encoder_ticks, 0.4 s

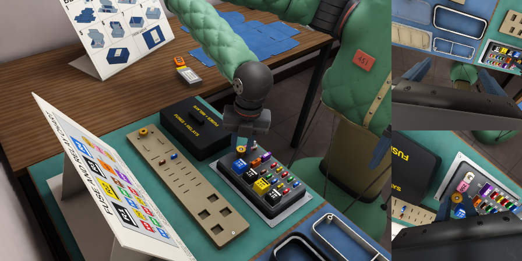R joints 107 39 -106 123 -81 79 -142, 613 -71 70, 0 0 -100, -69 72 0, 27. L joints 116 60 -92 120 -69 101 -119, 615 283 279, 0 0 -100, 0 -100 0, 110. Torso joints 464. Camera 1098 324 686, -47 -57 -68, -79 61 3
3271,2488,843,3448,1122,2943,431,27,3368,2732,1000,3410,1266,3198,700,110,464

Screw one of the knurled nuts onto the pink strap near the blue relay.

3298,2481,812,3448,1135,2919,986,16,3368,2731,1000,3409,1266,3198,699,110,464
